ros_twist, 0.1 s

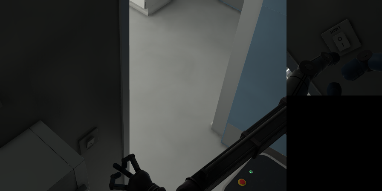R 406 869 1189, 98 -1 -17, 16 49 86, 10, tips 0 1 147, 16 9 109, -17 9 108. Camera -120 1345 2368, 43 -49 -75, -73 -68 3

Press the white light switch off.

finished: true
